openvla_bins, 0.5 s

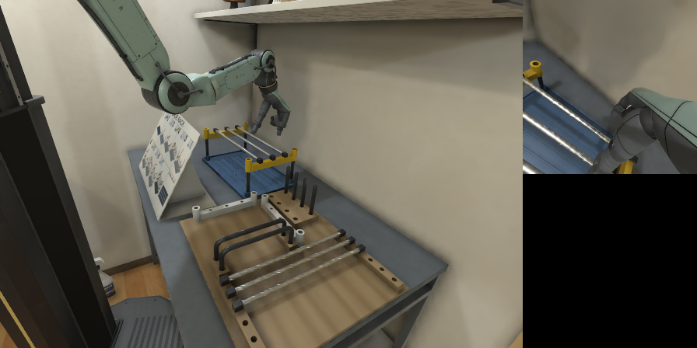R 27 -169 1014, -26 90 36, 78 -3 62, 75, tips 20 -11 148, 20 115 150, 8 53 89, -13 48 80. Base. Camera 524, 5 -88 -46

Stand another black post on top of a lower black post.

166 168 54 145 152 102 111 127 138 128 127 114 128 128 128 128 128 128 128 128 128 128
